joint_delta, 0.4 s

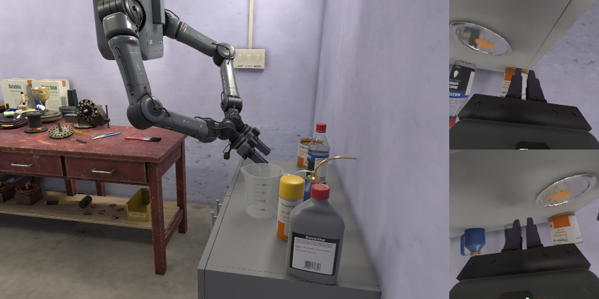R joints 16 22 -61 83 32 -47 42, 546 -130 51, 76 -7 -64, 9 100 0, 14. L joints 67 9 -130 76 -9 -55 134, 562 29 53, 77 -6 -64, 8 100 0, 14. Torso joints 562. Base. Camera 493 -1365 520, -8 95 -32, 100 9 1

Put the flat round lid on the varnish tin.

R499495499487499509503500 L482501509487520500473500
